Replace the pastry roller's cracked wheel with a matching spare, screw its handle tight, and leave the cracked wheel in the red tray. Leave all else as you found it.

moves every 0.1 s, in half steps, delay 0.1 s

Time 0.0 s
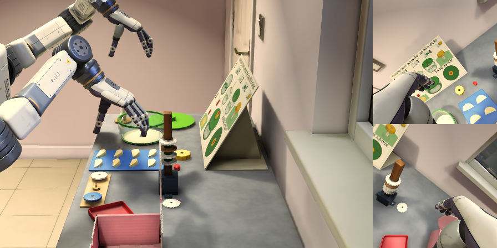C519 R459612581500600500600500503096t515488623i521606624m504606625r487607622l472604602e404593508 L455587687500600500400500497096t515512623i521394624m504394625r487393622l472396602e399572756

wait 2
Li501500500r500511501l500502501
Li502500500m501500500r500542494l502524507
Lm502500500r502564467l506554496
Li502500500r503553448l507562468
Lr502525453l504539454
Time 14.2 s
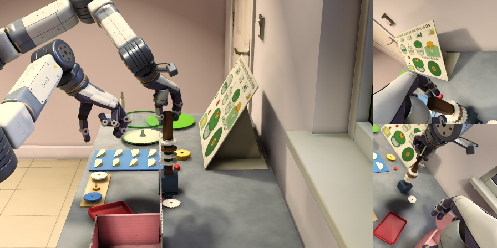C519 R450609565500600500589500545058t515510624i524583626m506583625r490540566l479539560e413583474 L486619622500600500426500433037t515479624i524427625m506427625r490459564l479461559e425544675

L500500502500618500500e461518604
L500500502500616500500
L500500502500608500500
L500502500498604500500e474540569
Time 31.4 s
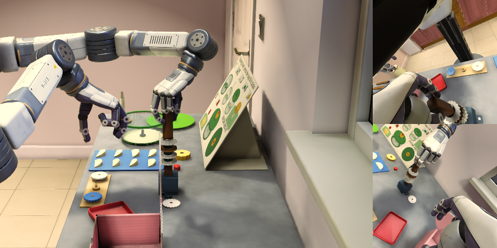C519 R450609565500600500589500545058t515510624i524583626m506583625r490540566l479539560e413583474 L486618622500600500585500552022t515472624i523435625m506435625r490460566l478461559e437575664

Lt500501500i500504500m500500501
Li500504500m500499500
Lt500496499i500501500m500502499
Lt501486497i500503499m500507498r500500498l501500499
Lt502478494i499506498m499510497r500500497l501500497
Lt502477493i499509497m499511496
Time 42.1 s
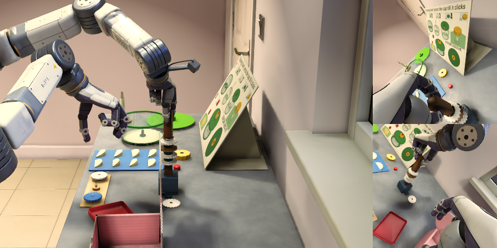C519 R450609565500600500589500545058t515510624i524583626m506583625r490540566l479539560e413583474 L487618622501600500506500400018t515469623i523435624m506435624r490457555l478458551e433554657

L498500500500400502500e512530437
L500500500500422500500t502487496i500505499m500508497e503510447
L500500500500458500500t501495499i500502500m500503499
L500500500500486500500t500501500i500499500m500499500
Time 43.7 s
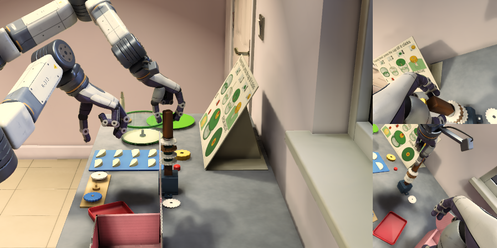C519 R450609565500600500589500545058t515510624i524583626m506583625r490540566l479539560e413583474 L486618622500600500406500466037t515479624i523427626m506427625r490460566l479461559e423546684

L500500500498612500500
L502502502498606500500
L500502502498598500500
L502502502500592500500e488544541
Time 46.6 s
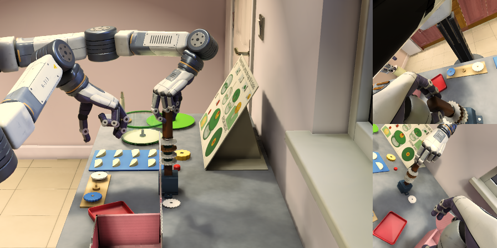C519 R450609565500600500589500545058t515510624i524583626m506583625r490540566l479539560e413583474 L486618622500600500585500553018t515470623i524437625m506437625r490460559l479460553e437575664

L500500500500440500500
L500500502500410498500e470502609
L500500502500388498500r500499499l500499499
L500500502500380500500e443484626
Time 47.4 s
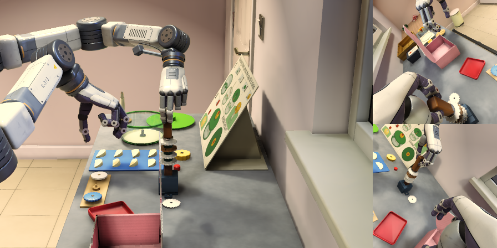C519 R450609565500600500589500545058t515510624i524583626m506583625r490540566l479539560e413583474 L487618622500600501482499598018t515470623i524437625m506437625r490458556l478458551e421570699

L498500500498404500500e464424521
L498500500500410500500
L500500498500412500500
L500500498500412500500
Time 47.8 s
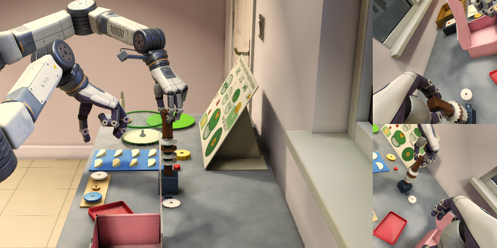C519 R450609565500600500589500545058t515510624i524583626m506583625r490540566l479539560e413583474 L486618623500600500427500568018t515470623i524437625m506437625r490458556l478458551e416556701

L500500500500408500500e512480475
L500500500500402500500e527510469
L502500500500392500500
L502500500500386500500
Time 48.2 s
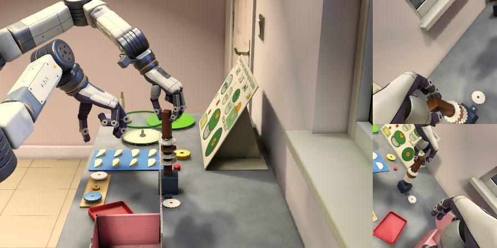C519 R450609565500600500589500545058t515510624i524583626m506583625r490540566l479539560e413583474 L486618622500600500401500514018t515470623i524437625m506437625r490458556l478458551e420554695

L502500498500380500500
L500500498502378500500e545482395
L500500498502378502500e540484388
L500500500500376502500e534490386
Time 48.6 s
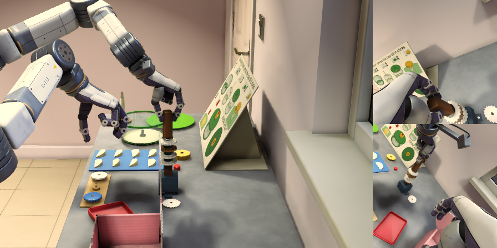C519 R450609565500600500589500545058t515510624i524583626m506583625r490540566l479539560e413583474 L487618623501600500419500441018t515470623i524437625m506437625r490458556l478458551e428550677

L500500498500378502500
L498500498500378502500
L498500498500378502500e528538413
L498500500500378502500e520530416
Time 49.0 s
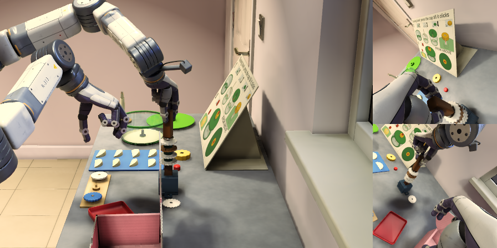C519 R450609565500600500589500545058t515510624i524583626m506583625r490540566l479539560e414583474 L487618623500600500486500401018t515470623i524437625m506437625r490458556l478458551e433554659

L498500500500392500500e513522428
L498500498500412500500e507514441
L500498498500444500500
L500494500500474500500e500498478
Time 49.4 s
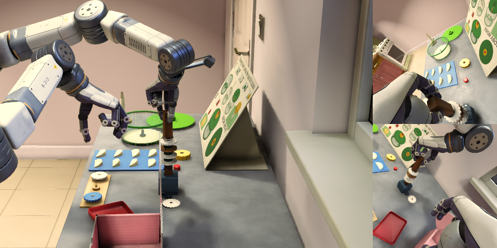C519 R450609565500600500589500545058t515510624i524583626m506583625r490540566l479539560e413583474 L486618622500600500551500414018t515470623i524437625m506437625r490458556l478458551e435557647

L500492500500492500500
L500490502
L500490500
hold
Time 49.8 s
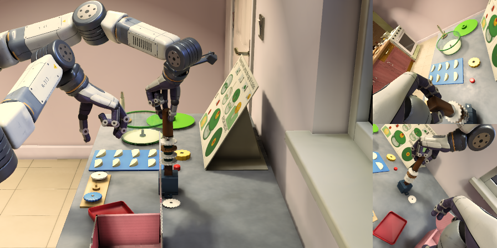C519 R450609565500600500589500545058t515510624i524583626m506583625r490540566l479539560e413583474 L486616622500600500557500418018t515470623i524437625m506437625r490458556l478458551e434557646

hold
hold
L500494500500516500500
L500488500500530500500e491472507
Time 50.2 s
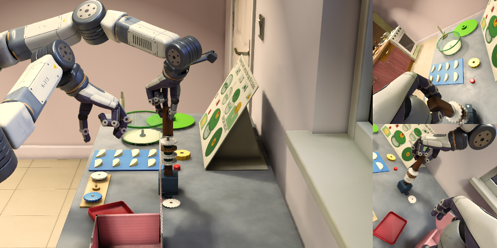C519 R450609565500600500589500545058t515510624i524583626m506583625r490540566l479539560e413583474 L486616622500600500556500417018t515470623i524437625m506437625r490458556l478458551e434556647

L500480500500540500500
L498476502500540500500
L496472504500542500500
L493472509500542500500
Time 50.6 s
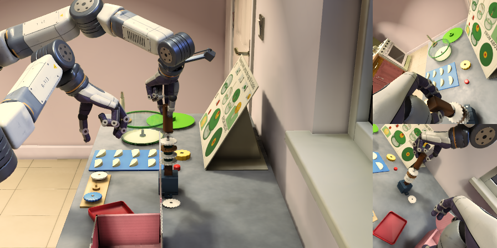C519 R450609565500600500589500545058t515510624i524583626m506583625r490540566l479539560e413583474 L486612623500600500534500406018t515470623i524437625m506437625r490458556l478458551e432549650

L488476517500540500500
L480480526500540500500
L475486534500540500500e473460561
L473492539500542500500e470462565
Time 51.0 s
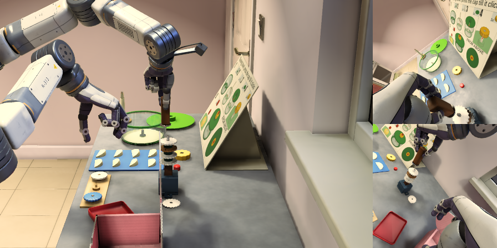C519 R450609565500600500589500545058t515510624i524583626m506583625r490540566l479539560e413583474 L484608626500600500507500400018t515470623i524437625m506437625r490458556l478458551e428542659

L474496541500540500500
L472500541500540500500
L472500541500540502500
L472502541500542502500
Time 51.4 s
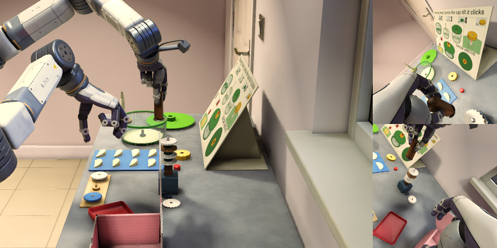C519 R450609565500600500589500545058t515510624i524583626m506583625r490540566l479539560e413583474 L478607634500600500480500402018t515470623i524437625m506437625r490458556l478458551e422537672

L472500541500540500500
L471502539500540500500
L471500539500540500500e456492568
L472502541500540500500e454496569
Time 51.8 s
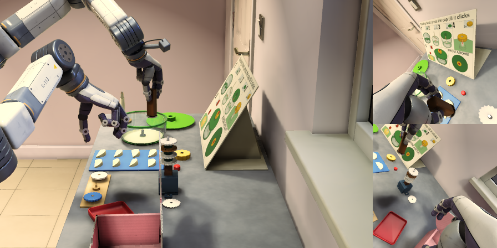C519 R450609565500600500589500545058t515510624i524583626m506583625r490540566l479539560e413583474 L473607641500600500454500411018t515470623i524437625m506437625r490458556l478458551e415536686

L472500541500540500500e452500571
L470500541500540500500
L472500541500542500500
L472502541500540500500
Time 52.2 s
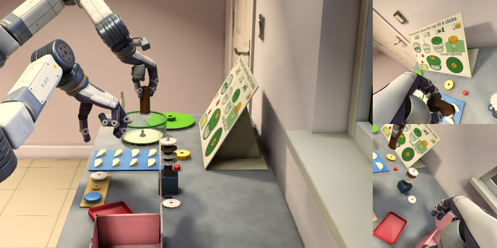C519 R450609565500600500589500545058t515510624i524583626m506583625r490540566l479539560e413583474 L467608649500600500432500426018t515470623i524437625m506437625r490458556l478458551e406537700

L471502539500540500500
R502500502 L471502539500540500500
R509502515500502500500 L471502539500542500500e441556576
R521504534500504500500 L472502541500542500500
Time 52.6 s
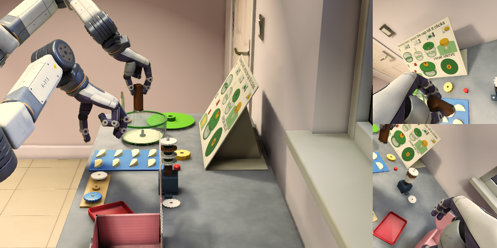C519 R451609565500600500589500545058t515510624i524583626m506583625r490540566l479539560e414583475 L462608657500600500415500447018t515470623i524437625m506437625r490458556l478458551e394544714

R536508561500506500500 L472502541500540500500
R549510578500508500500 L472502541500540500500
R556512589500508500500 L472502541500540500500
R559512595500506500500 L472502541500542500500
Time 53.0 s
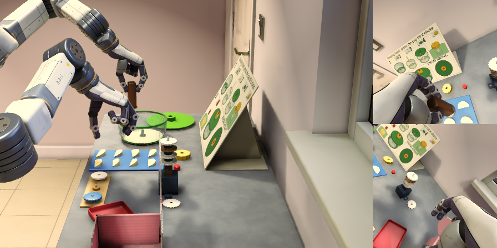C519 R458610576500600500591500541058t515510624i524583626m506583625r490540566l479539560e426584488 L457608664500600500404500472018t515470623i524437625m506437625r490458556l478458551e381555726

R559514599500506500500e557496597 L473500539500542500500e431574540
R562514601500506498500 L475500536500542500500
R563512599500508498500 L477502532500540500500
R561512599 L479502528500540500500
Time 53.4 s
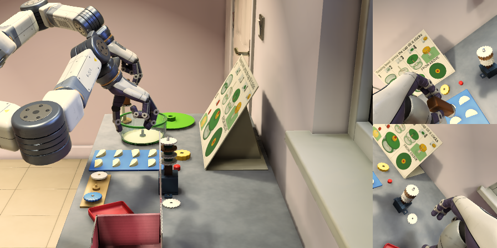C519 R469613595500600500593500537058t515510624i524583626m506583625r490540566l479539560e436583507 L452609671500600500400500499018t515470623i524437625m506437625r490458556l478458551e368568733

R561514597502506500500 L482500524500540500500
R559520595502506498500 L486500521500542500500
R556530589502508498500e517502597 L488500517500542500500
R549540578500508498500 L491500515500540500500
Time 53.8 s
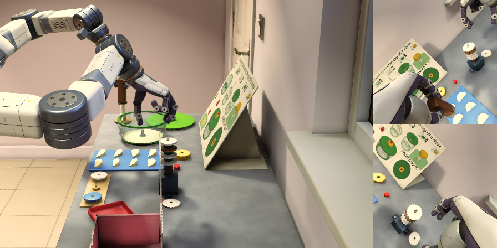C519 R481616614500600500594500533058t515510624i524583626m506583625r490540566l479539560e441584527 L448609676500600500403500526018t515470623i524437625m506437625r490458556l478458551e361576734

R533546549500508498500 L495500509500526500500
R516546523502506500500
R504532504502504500500
hold
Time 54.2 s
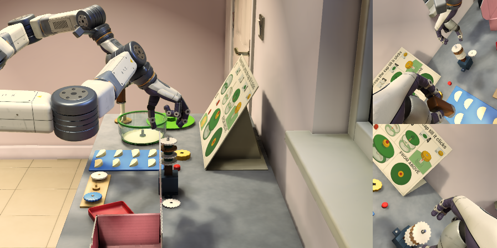C519 R486625623499600500596501529058t515510624i524583626m506583625r490540566l479539560e441587535 L447609678500600500408500540018t515470623i524437625m506437625r490458556l478458551e360578735

R500502498
hold
hold
hold
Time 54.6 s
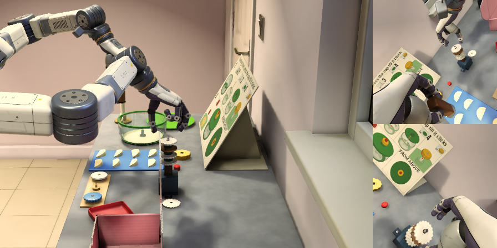C519 R486625622500600500596500529058t515510624i524583626m506583625r490540566l479539560e441587534 L447609677500600500408500540018t515470623i524437625m506437625r490458556l478458551e360578735

R500518498 Lt503482495i498511497r500499500
R500536498t500502500
R500548500t500507500i500498500m500498500r500500499l500500499
R500540502t500501500i500500499m501500500r500499500l501500500
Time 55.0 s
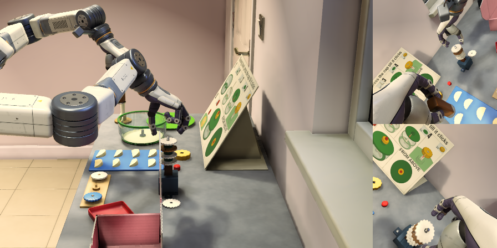C519 R486630622500600500596500529057t515511624i524583626m506583625r490540566l479539560e441591534 L447609677500600500408500540018t515470624i523437625m506437625r490457556l478458551e360578735

R500526500t500505500i500498500m500498500r500500499l500500499
Rt500498500m500499500r500500501l500500501
Rt500498500i500499500
Rt500504500i500495500m500495500
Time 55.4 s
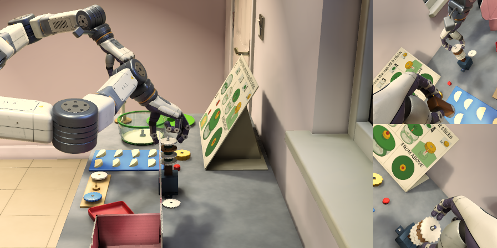C519 R486634622500600500596500529052t515514624i524582626m506582625r490540566l479539559e441592534 L447609677500600500408500540018t515470624i523437625m506437625r490457556l478458551e360578735

Rt500505500i500495500
Ri500495500m500495500
Rt500499500i500499500m500495500
Rt500501500m500499500
